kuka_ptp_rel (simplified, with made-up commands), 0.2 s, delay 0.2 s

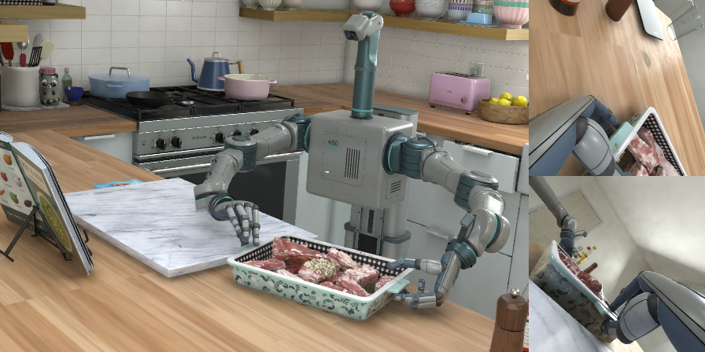R joints 86 3 86 36 15 -36 -97, 739 165 57, 42 65 -63, 16 63 76, 4, tips 18 26 125, 22 53 121, 7 38 104, -12 74 120, -28 76 108. L joints 82 61 104 40 106 69 -133, 700 503 44, 55 -81 -21, -46 -50 73, 47, tips 5 3 121, 21 -66 123, 4 -52 120, -10 -41 109, -16 -29 65. Torso joints 718. Camera 2005 1164 627, -77 -59 -25, -62 78 6

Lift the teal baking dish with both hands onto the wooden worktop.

R: PTP_REL {A1 -0.97, A2 -1.18, A3 0.83, A4 -2.13, A5 0.45, A6 -1.09, A7 -0.83}
R: GRIP(0.0)
R: SET_thumb({thumb_x 0.2, thumb_y -21.7, thumb_z 7.2})
R: SET_index({index_x 0.6, index_y 4.8, index_z 1.3})
L: PTP_REL {A1 0.04, A2 -0.06, A3 -0.04, A4 -0.78, A5 0.01, A6 0.18, A7 -0.22}
L: GRIP(46.7)
